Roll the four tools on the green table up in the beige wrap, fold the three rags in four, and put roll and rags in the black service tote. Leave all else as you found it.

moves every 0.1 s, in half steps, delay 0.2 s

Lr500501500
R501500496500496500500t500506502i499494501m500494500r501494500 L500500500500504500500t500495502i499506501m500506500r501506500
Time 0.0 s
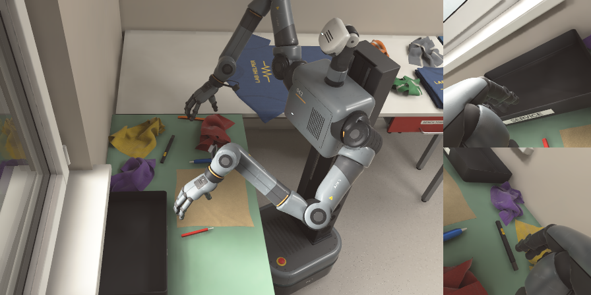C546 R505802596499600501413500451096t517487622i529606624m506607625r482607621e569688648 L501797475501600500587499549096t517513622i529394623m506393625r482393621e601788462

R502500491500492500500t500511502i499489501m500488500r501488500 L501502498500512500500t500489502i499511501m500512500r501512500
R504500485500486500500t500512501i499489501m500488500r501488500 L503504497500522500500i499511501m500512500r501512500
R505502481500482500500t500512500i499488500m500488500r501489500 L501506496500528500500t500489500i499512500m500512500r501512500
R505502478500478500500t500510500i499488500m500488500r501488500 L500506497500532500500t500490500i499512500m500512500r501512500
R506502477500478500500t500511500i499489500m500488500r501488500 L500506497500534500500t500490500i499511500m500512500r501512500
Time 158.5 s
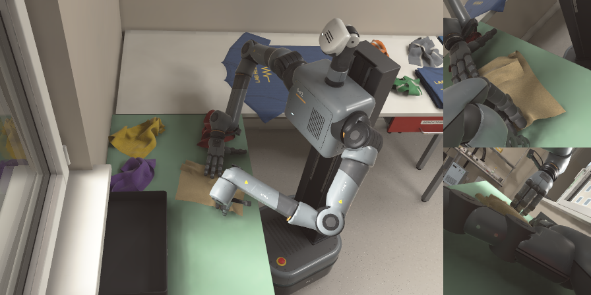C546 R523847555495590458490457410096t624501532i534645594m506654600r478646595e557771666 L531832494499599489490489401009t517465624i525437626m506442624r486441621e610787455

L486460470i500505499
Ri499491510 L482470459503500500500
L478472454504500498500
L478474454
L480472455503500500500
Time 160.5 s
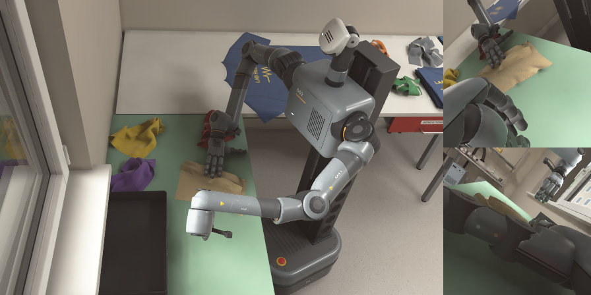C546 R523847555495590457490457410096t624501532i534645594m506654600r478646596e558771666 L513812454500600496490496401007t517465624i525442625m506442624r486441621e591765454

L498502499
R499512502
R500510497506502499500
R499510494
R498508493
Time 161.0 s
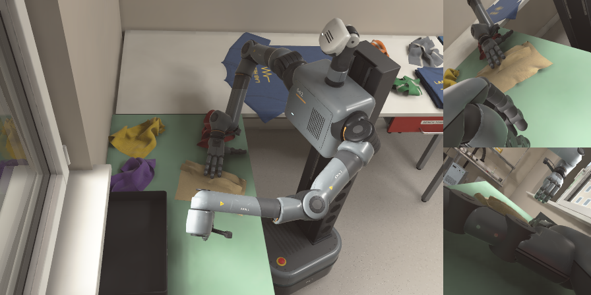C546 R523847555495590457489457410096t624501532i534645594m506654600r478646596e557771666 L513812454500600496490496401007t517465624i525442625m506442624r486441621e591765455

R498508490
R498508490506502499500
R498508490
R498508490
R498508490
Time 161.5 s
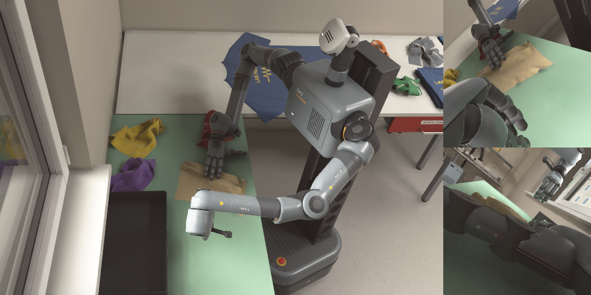C546 R522847552495590457488457411096t624501532i534644595m506654601r478645597e557772665 L513812454500600496490496401007t517465624i525442625m506442624r486441621e591765455

R498508490507502501500i499492508
R499508489i499493508
R499508489
R498508490i499491509
R498506490506502499500i499493508
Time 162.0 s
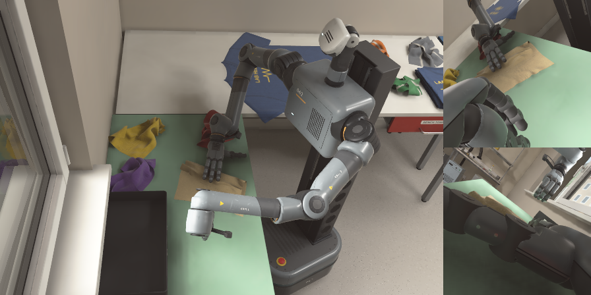C546 R522847549494590458487457410096t624501532i533644595m506653601r478645597e555774664 L513812454500600496490496401007t517465624i525442625m506442624r486441621e591765455

R498506490
R498508490i499494506
R498508490i500497503
R499506492i500499501
R499506492504502501500
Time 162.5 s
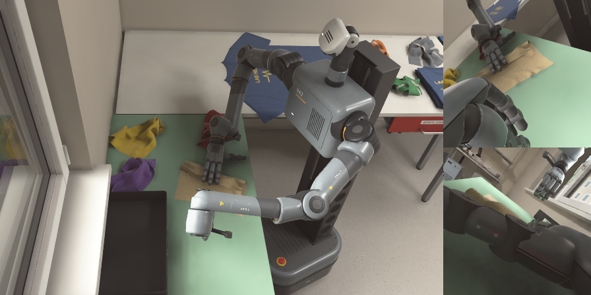C546 R521847546494591459486458410096t624501532i533642597m506653601r478645597e553775662 L513812454500600496490496401007t517465624i525442625m506442624r486441621e591765455

R498506490i500499501
R499504489i500499501
R499504489
R499504489
R499504489
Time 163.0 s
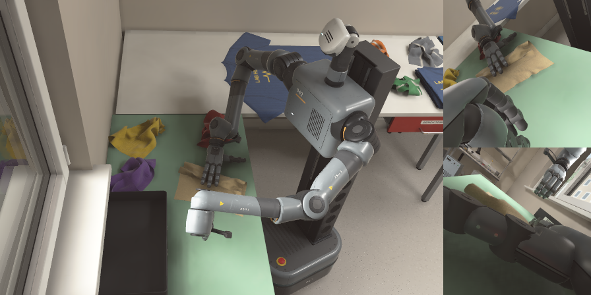C546 R521847544494591460485459410096t624501532i533643595m506653601r478645597e552776661 L513812454500600496490496401007t517465624i525442625m506442624r486441621e591765455

R499504489500502500500
R498504490
R498504490
R499504489
R499504489503502500500
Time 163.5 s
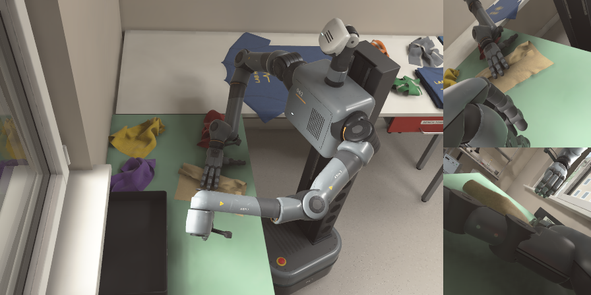C546 R520848541493591460485459410096t624501532i533643595m506653601r478645597e551778659 L513812454500600496490496401007t517465624i525442625m506442624r486441621e591765455

R498504490
R499506492i500499501
hold
hold
R500504500
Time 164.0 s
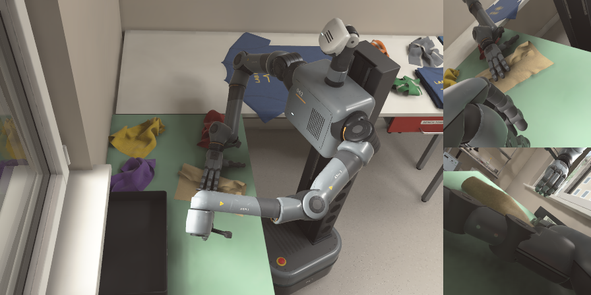C546 R520848538493591460484460410096t624501532i533643595m506653601r478645597e549780657 L513812454500600496490496401007t517465624i525442625m506442624r486441621e591765455

hold
hold
R500498500500500500500
R500492500
R501484498498502499500
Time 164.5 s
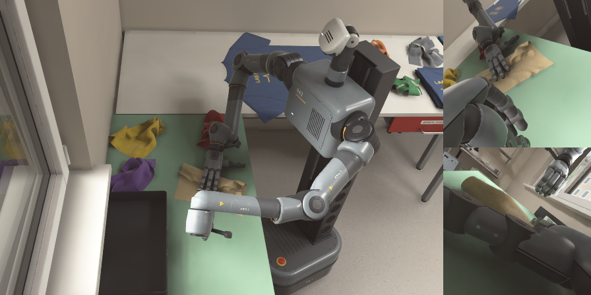C546 R520848538493591460484460410096t624501532i533643595m506653601r478645597e549780657 L513812454500600496490496401007t517465624i525442625m506442624r486441621e591765455

R503474500
R505468507497502500500
R505468517
R506480521
R503492513
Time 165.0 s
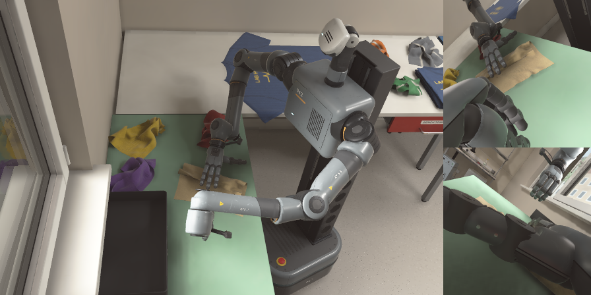C546 R521842539493591459483458411096t624501532i533643596m506653601r478645597e550778659 L513812454500600496490496401007t517465624i525442625m506442624r486441621e591765455

hold
L500500500
hold
R500500503
R504500508
R504504514
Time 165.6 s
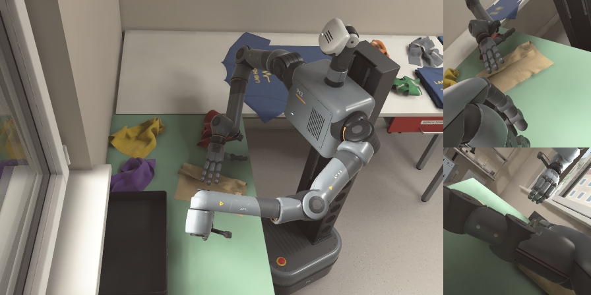C546 R521841541492591459483458411096t624501532i533643596m506653601r478645597e551775661 L513812454500600496490496401007t517465624i525442625m506442624r486441621e591765455

R506510518
R506512518
R502514510
R500512503
hold
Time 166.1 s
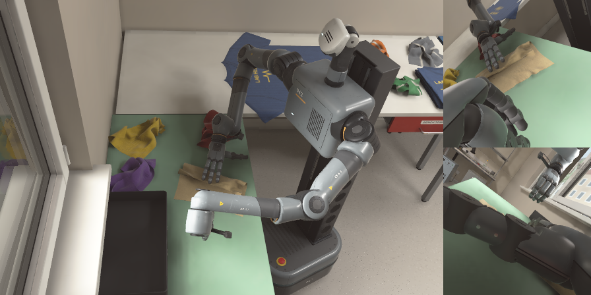C546 R522842545492591459483458411096t624501532i533643596m506653601r478645597e555775663 L513812454500600496490496401007t517465624i525442625m506442624r486441621e591765455

hold
hold
R500502500499500502500
R500504500
R500506500
R500506500
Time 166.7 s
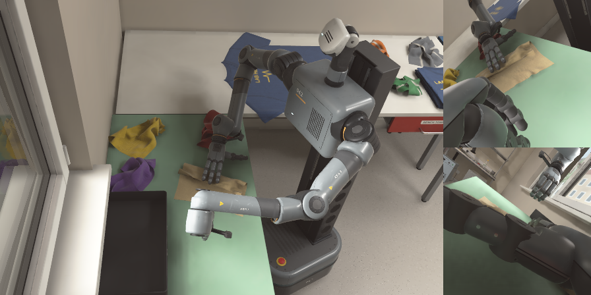C546 R522844545492591458483458411096t624501532i533643596m506653601r478645597e556776663 L513812454500600496490496401007t517465624i525442625m506442624r486441621e591765454

R500506500
R500506500
R500506500
R500506500
R500506500
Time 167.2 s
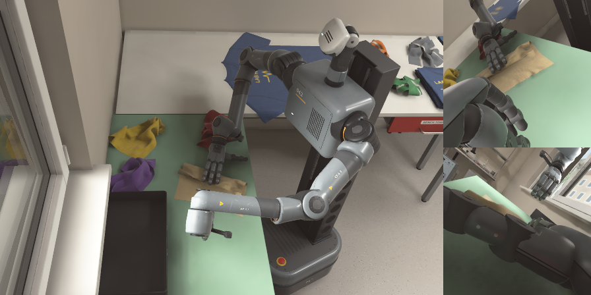C546 R522846545492591458483457411096t624501532i533643596m506653601r478645597e556777663 L513812454500600496490496401007t517465624i525442625m506442624r486441621e591765455

R500506500
R500508500
R500508500
R500500500500500500500
hold
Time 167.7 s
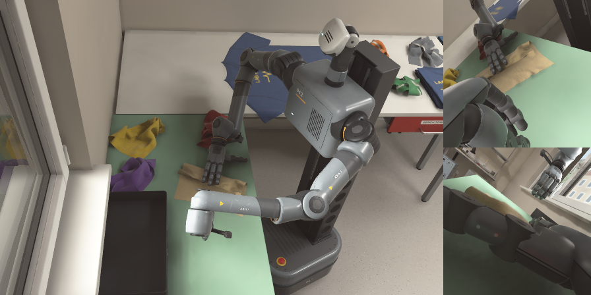C546 R522847545492590458483457411096t624501532i533644595m506653601r478645597e557779662 L513812454500600496490496401007t517465624i525442625m506442624r486441621e591765455

hold
hold
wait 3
R500502497
R499502494
R498504490
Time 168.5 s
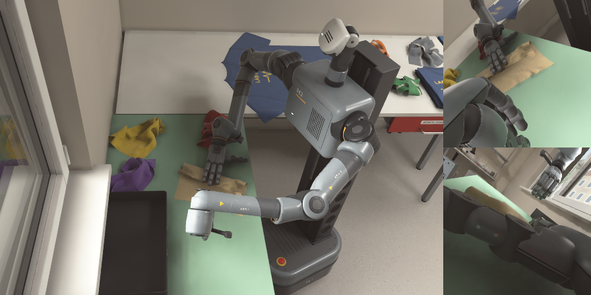C546 R522847545492590458483457411096t624501532i533644595m506653601r478645597e557779662 L513812454500600496490496401007t517465624i525442625m506442624r486441621e591765455

R499504489503500500500
R499502489
R499502489
R499504489500498500500
R497504487
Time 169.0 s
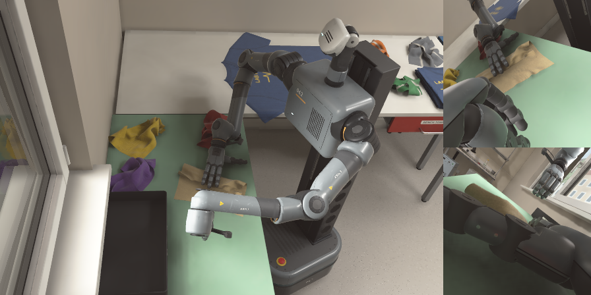C546 R522847543492591458483458411096t624501532i533644595m506653601r478645597e555780660 L513812454500600496490496401007t517465624i525442625m506442624r486441621e591765455

R497502487
R499502489
R498504490
R498504490
R499504489
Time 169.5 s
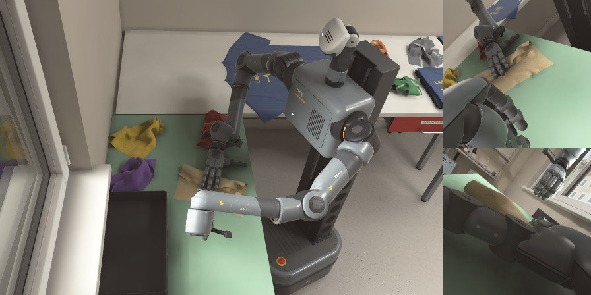C546 R521848540492590458484457411096t624501532i533643595m506653601r478645597e553781658 L513812454500600496490496401007t517465624i525442625m506442624r486441621e591765455

R497504487
R497502487
R499504489
R499504489
R498504490
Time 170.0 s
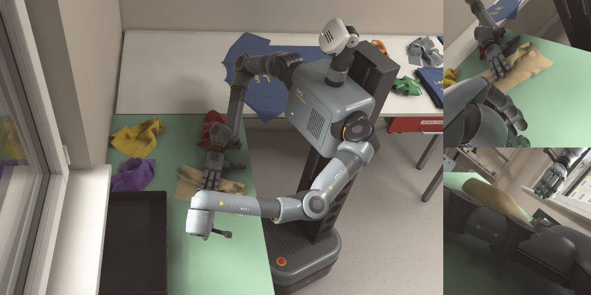C546 R521848537492590458484457411096t624501532i533643595m506653601r478645597e551783656 L513812454500600496490496401007t517465624i525442625m506442624r486441621e591765455

R496504489
R497504487
R499504489
R499504489
R499504489503498500500
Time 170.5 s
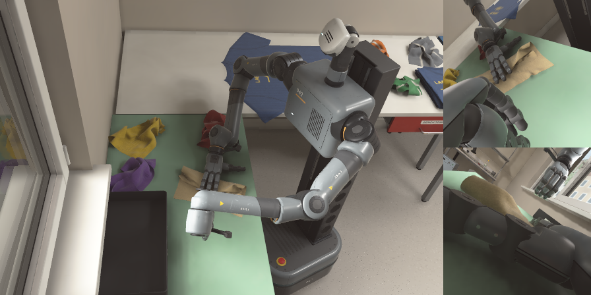C546 R520849533492590458484457411096t624501532i533643595m506653601r478645597e550784654 L513812454500600496490496401007t517465624i525442625m506442624r486441621e591765455

R498504490
R496504489
R497504487i500499502
R497506487i500498504
R498506490i500497505
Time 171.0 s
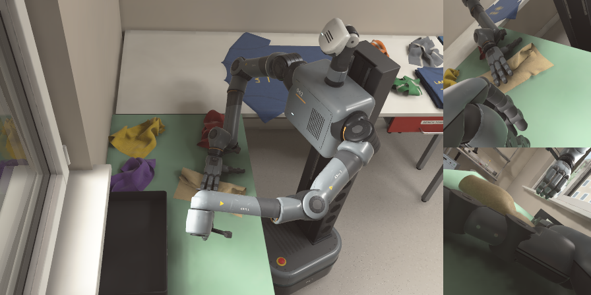C546 R519849530492591458485458411096t624501532i533644595m506653601r478645597e547784652 L513812454500600496490496401007t517465624i525442625m506442624r486441621e591765455

R498506490i499494507
R498508490i499496505
R498508490i500499501
R499506492i500501498
R499506494i500503495
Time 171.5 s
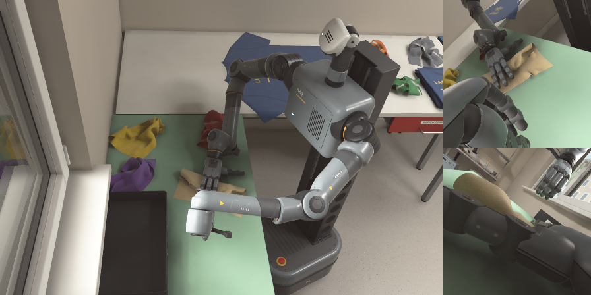C546 R519848527493591458484458411096t624501532i533642598m506653601r478645597e545785649 L513812454500600496490496401007t517465624i525442625m506442624r486441621e591765454

hold
Ri500501498
Ri500498503
hold
Ri500498503
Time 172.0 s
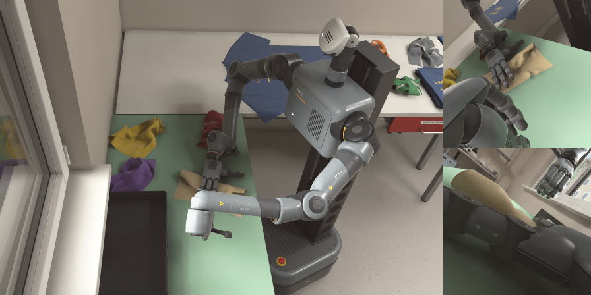C546 R518849526493591459484458411096t624501532i534645592m506653601r478645597e544786648 L513812454500600496490496401007t517465624i525442625m506442624r486441621e591765455

hold
hold
hold
hold
hold
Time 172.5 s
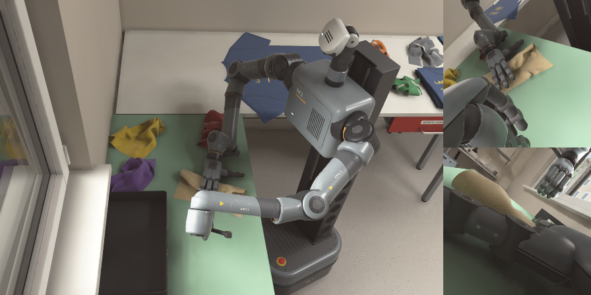C546 R519849526492591459485458410096t624501532i533644595m506653601r478645597e544786648 L513812454500600496490496401007t517465624i525442625m506442624r486441621e591765455

hold
R500498500
R501490498
R501482498500502500500
R504472501498504499500
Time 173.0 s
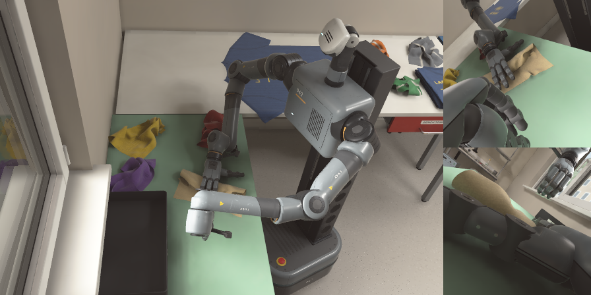C546 R519849526492591459485458410096t624501532i533644595m506653601r478645597e544786648 L513812454500600496490496401007t517465624i525442625m506442624r486441621e591765454

R506464505498504499500
R504470511500504500500
hold
hold
R501496506
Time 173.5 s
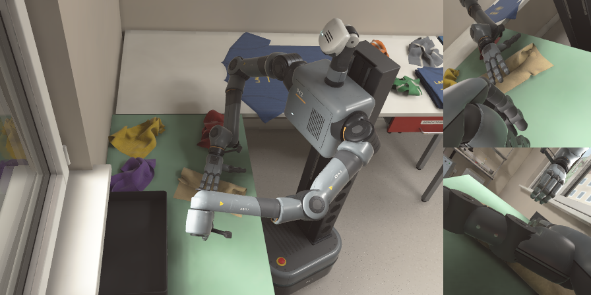C546 R519842527492591459482458411096t624501532i533643596m506653601r478645597e544783651 L513812454500600496490496401007t517465624i525442625m506442624r486441621e591765455

R501490514
R504488524
R506488528
R503496531
R503504531
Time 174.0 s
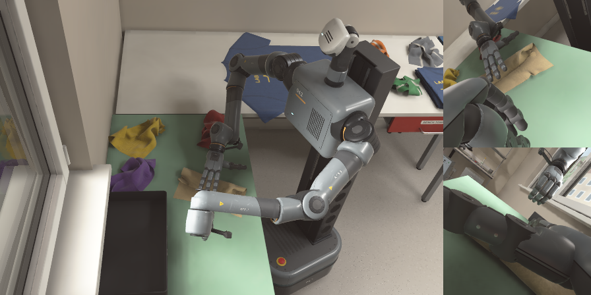C546 R519840529491591459481458411096t624501532i533643596m506653601r478645597e546780654 L513812454500600496490496401007t517465624i525442625m506442624r486441621e591765455

R503512528
R504516524
R501516514
R500514503
R500508500
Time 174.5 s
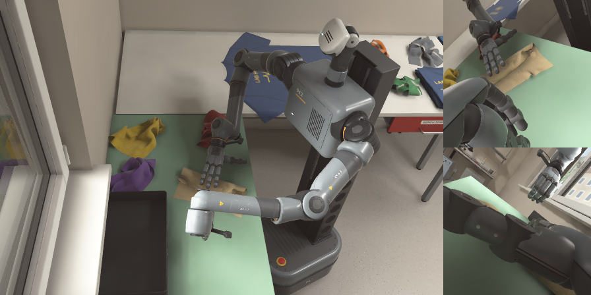C546 R521841538491591459482458411096t624501532i533643596m506653601r478645597e551778659 L513812454500600496490496401007t517465624i525442625m506442624r486441621e591765455

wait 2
R500500500
hold
R500504500
R500506500
R500508500
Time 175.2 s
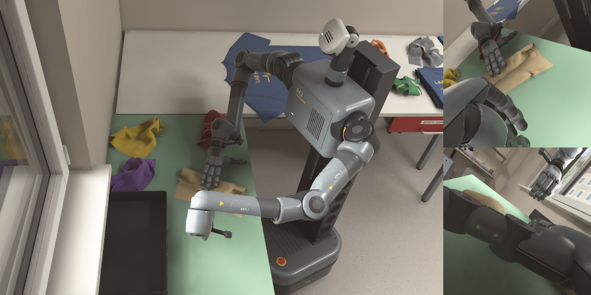C546 R521843538491591459482458411096t624501532i533643596m506653601r478645597e551779659 L513812454500600496490496401007t517465624i525442625m506442624r486441621e591765455

R500506500
R500506500
R500506500
R501508498
R501508498
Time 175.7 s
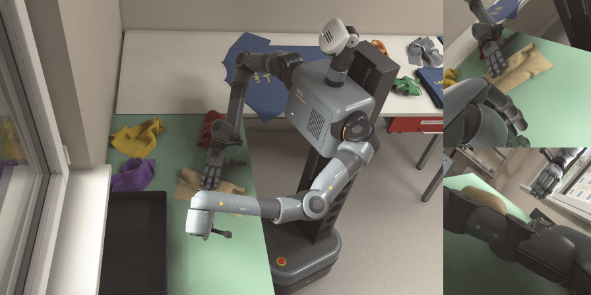C546 R520845538492591459482458411096t624501532i533643596m506653601r478645597e552780658 L513812454500600496490496401007t517465624i525442625m506442624r486441621e591765454

R500508500
R499508502i500499501
R499508502500500500500
R500500500i500498502
R502498501i500497504
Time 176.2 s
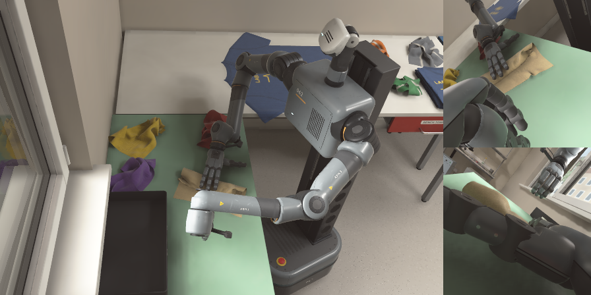C546 R521847538491591459482458411096t624501532i534644595m506653601r478645596e553781658 L513812454500600496490496401007t517465624i525442625m506442624r486441621e591765454

hold
Ri500499502
hold
Ri500498503
Ri500498502
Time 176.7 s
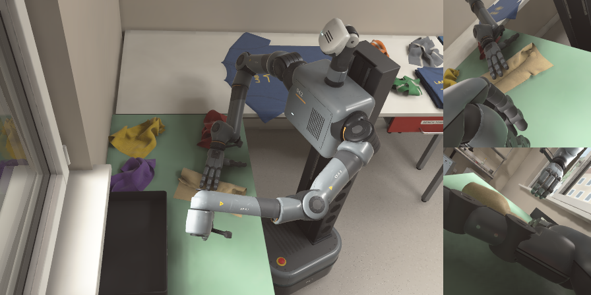C546 R521846538492591458482458411096t624501532i533643596m506653601r478645597e553781658 L513812454500600496490496401007t517465624i525442625m506442624r486441621e591765455

R500502500i500499500
R498504496i500503495
R498506490
R497506487
R497502487
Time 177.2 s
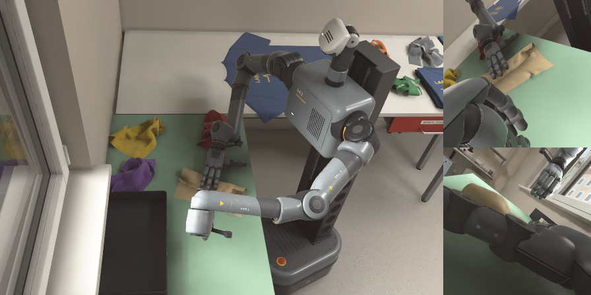C546 R521846538492590458482457412096t624501532i533644596m506653601r478645597e553782658 L513812454500600496490496401007t517465624i525442625m506442624r486441621e591765455

R496502489i500501499
R497504487
R499502489i500500501
R499502489i500499502
R497502487i500498503
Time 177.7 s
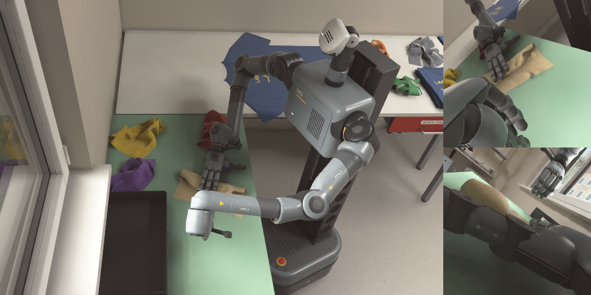C546 R520847535492591458482458411096t624501532i534647592m506653601r478645597e551783655 L513812454500600496490496401007t517465624i525442625m506442624r486441621e591765455

R497502487i500498503
R498502490i500499501
R498504490
R499506489
R499506489i500501499
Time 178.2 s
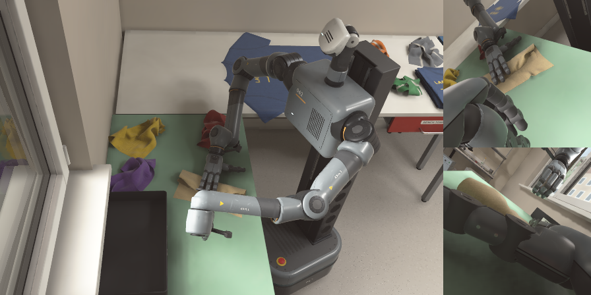C546 R519847532491590458482457411096t624501532i534645594m506653601r478645597e549784653 L513812454500600496490496401007t517465624i525442625m506442624r486441621e591765454

R498506490i500503495
R498504490
R499504489i500503495
R499504489i500503495
R499504489
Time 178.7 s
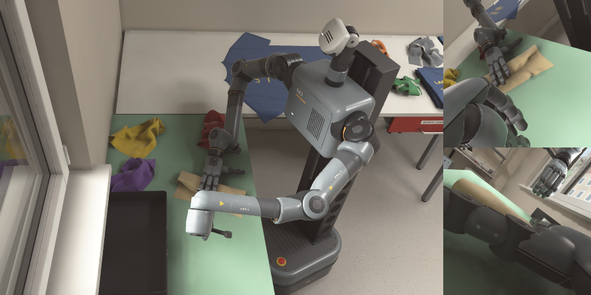C546 R519848529492590458482457411096t624501532i534647591m506653601r478645597e548786651 L513812454500600496490496401007t517465624i525442625m506442624r486441621e591765455

R497504487
R497502487i500500501
R498504490500502500500i500499502
R499504489i500497504
R499502489i500496505
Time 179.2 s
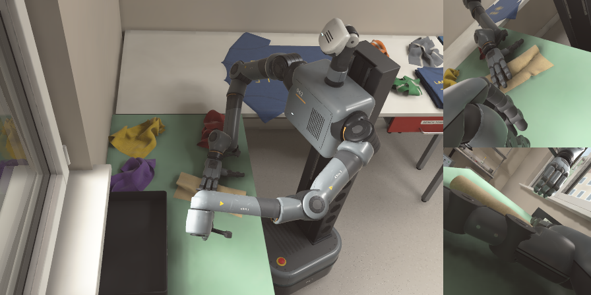C546 R518848526491591458482458411096t624501532i534648589m506653601r478645597e546787648 L513812454500600496490496401007t517465624i525442625m506442624r486441621e591765455

R497502487
R496504489i500497503
R496504489i500498502
R499504489
R499506489
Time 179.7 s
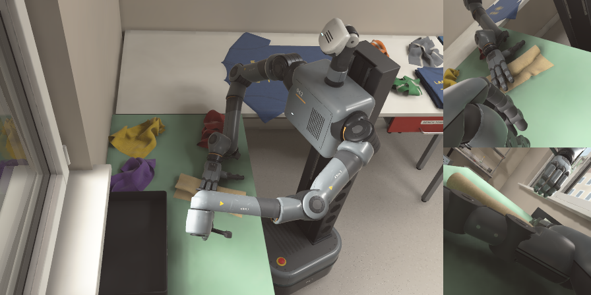C546 R518848522491590458481457412096t624501532i533644595m506653601r478645597e546789646 L513812454500600496490496401007t517465624i525442625m506442624r486441621e591765455

R499504489
R499504489
R499504489
R498504490
R496504489
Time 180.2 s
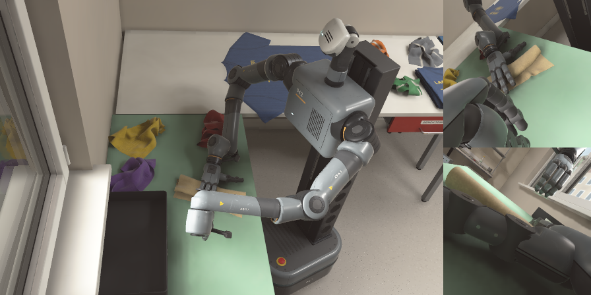C546 R517849519491590458481457412096t624501532i533643596m506653601r478645596e544790643 L513812454500600496490496401007t517465624i525442625m506442624r486441621e591765455

R497504487
R499504489
hold
hold
hold
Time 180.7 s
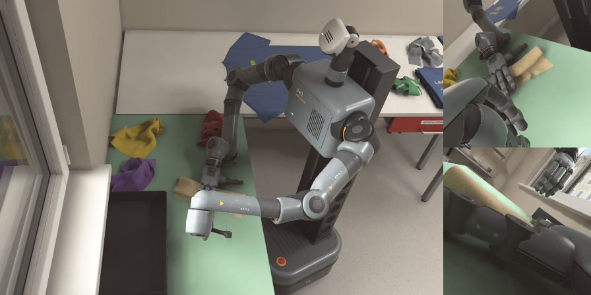C546 R516849516491590458481457412096t624501532i533643596m506653601r478645596e543791641 L513812454500600496490496401007t517465624i525442625m506442624r486441621e591765455

hold
hold
hold
R500492500
R499484502503498500500
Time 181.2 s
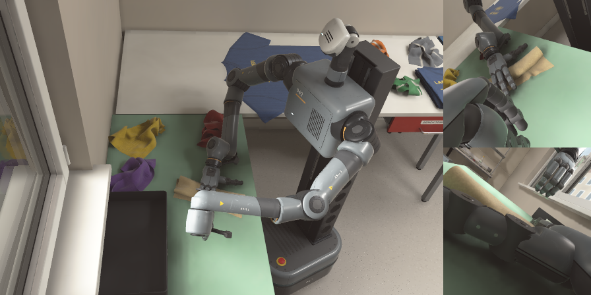C546 R516849516491590458481457412096t624501532i533643596m506653601r478645596e543791641 L513812454500600496490496401007t517465624i525442625m506442624r486441621e591765455

R499470502503496500500
R499464507501496498500
R502466517500496500500
R503482515
R502494507500500500500
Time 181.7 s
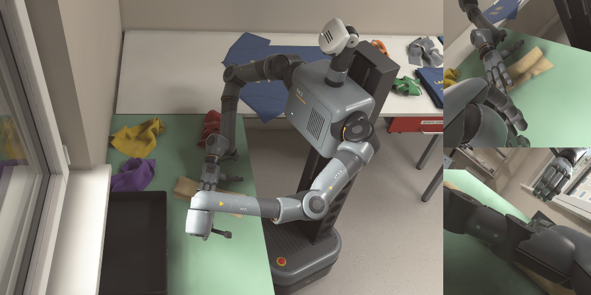C546 R516844517492591459482458411096t624501532i533643596m506653601r478645597e539786642 L513812454500600496490496401007t517465624i525442625m506442624r486441621e591765454

hold
hold
R501494508
R503488518
R504490527
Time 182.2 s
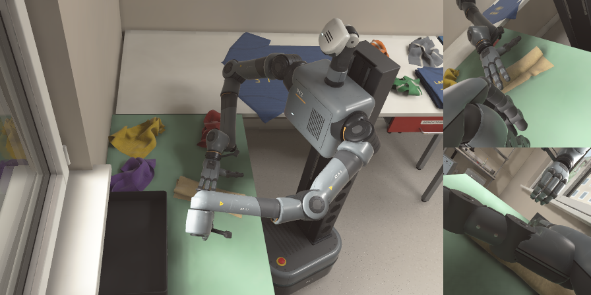C546 R516841519492591459483458411096t624501532i533643596m506653601r478645597e538783644 L513812454500600496490496401007t517465624i525442625m506442624r486441621e591765455

R506496533497500500500
R506506533
R506514531500500500500
R503516518
R502516507
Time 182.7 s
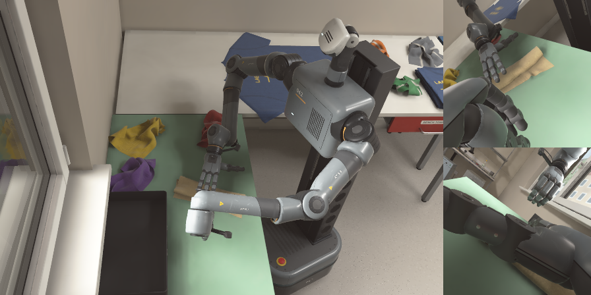C546 R518840526492590458483457411096t624501532i533643596m506653601r478645597e542781651 L513812454500600496490496401007t517465624i525442625m506442624r486441621e591765455

R500510500
hold
hold
hold
R500502500
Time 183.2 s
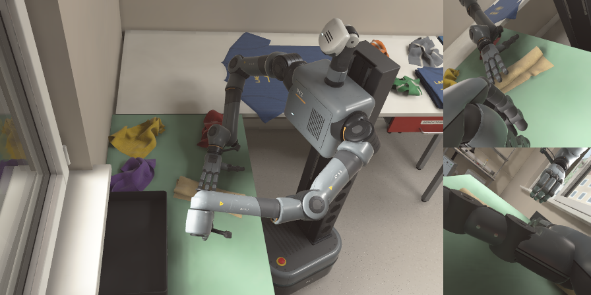C546 R518843529492591458483458411096t624501532i533643596m506653601r478645597e544782652 L513812454500600496490496401007t517465624i525442625m506442624r486441621e591765455

R500506500
R500508500
R500506500
R500506500
R500508500
R500508500
